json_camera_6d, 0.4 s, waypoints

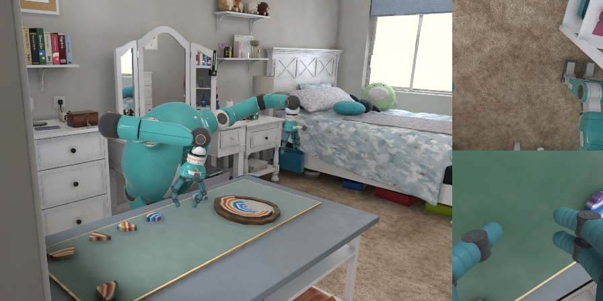R -139 181 1339, -22 96 19, -93 -16 -33, 44, tips 0 -31 146, 12 30 147, -12 30 147. L 322 -9 1942, -2 97 25, -61 18 -77, 126, tips 0 75 145, 12 -74 147, -12 -74 147. Base. Camera 575, 2 -97 -25
{"right": {"position": [-0.139, 0.181, 1.339], "rotation": [0.283, 0.246, -0.927, -0.933, -0.156, -0.326], "gripper": 0.044, "thumb": [0.000, -0.031, 0.146], "index": [0.012, 0.030, 0.147], "middle": [-0.012, 0.030, 0.147]}, "left": {"position": [0.322, -0.009, 1.942], "rotation": [0.793, 0.170, -0.585, -0.609, 0.182, -0.772], "gripper": 0.126, "thumb": [0.000, 0.075, 0.145], "index": [0.012, -0.074, 0.147], "middle": [-0.012, -0.074, 0.147]}, "base": [0.000, 0.000, 0.000]}

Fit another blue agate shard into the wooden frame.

{"right": {"position": [-0.141, 0.183, 1.337], "rotation": [0.282, 0.251, -0.926, -0.934, -0.151, -0.325], "gripper": 0.045, "thumb": [0.000, -0.031, 0.146], "index": [0.012, 0.030, 0.147], "middle": [-0.012, 0.030, 0.147]}, "left": {"position": [0.320, -0.009, 1.940], "rotation": [0.793, 0.168, -0.586, -0.609, 0.184, -0.771], "gripper": 0.126, "thumb": [0.000, 0.075, 0.145], "index": [0.012, -0.074, 0.147], "middle": [-0.012, -0.074, 0.147]}, "base": [-0.005, -0.037, -0.118]}
